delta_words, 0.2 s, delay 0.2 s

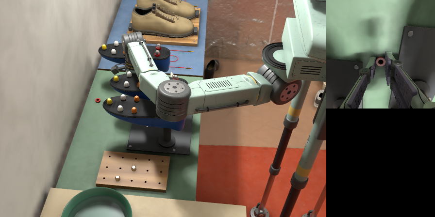R -104 1088 1183, 0 100 -3, 2 3 100, 18. Base. Camera 1869, 0 70 71, 100 0 0

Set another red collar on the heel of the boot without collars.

R up 50 away 1 ccw 5 close 2 B500500500
